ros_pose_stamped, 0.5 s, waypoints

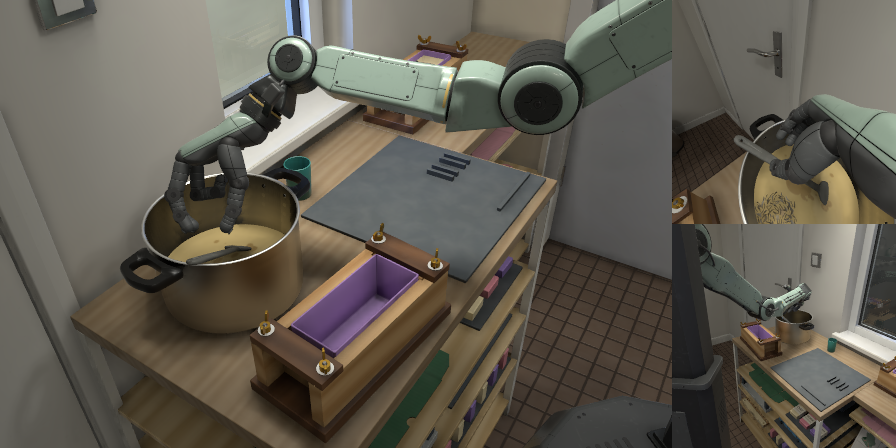R 790 -255 174, 19 53 -83, 94 -35 -1, 36, tips 20 29 148, 31 84 150, 8 84 150, -13 48 80. Base. Camera 757 498 703, -17 -78 -60, -97 24 -4
pose: {position: {x: 0.7896, y: -0.2554, z: 0.1738}, orientation: {x: -0.785, y: -0.545, z: -0.240, w: 0.172}}
gripper: {position: 0.0361}
thumb: {thumb_x: 0.0198, thumb_y: 0.0288, thumb_z: 0.1485}
index: {index_x: 0.0308, index_y: 0.0840, index_z: 0.1500}
middle: {middle_x: 0.0082, middle_y: 0.0841, middle_z: 0.1495}
ring: {ring_x: -0.0133, ring_y: 0.0484, ring_z: 0.0798}
base: {forward: 0.0000, left: 0.0000, turn_left: 0.000}

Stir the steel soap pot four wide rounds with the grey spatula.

pose: {position: {x: 0.7964, y: -0.2343, z: 0.1447}, orientation: {x: -0.785, y: -0.545, z: -0.240, w: 0.172}}
gripper: {position: 0.0358}
thumb: {thumb_x: 0.0199, thumb_y: 0.0289, thumb_z: 0.1485}
index: {index_x: 0.0300, index_y: 0.0838, index_z: 0.1502}
middle: {middle_x: 0.0082, middle_y: 0.0842, middle_z: 0.1495}
ring: {ring_x: -0.0133, ring_y: 0.0486, ring_z: 0.0804}
base: {forward: -0.0001, left: 0.0000, turn_left: 0.000}
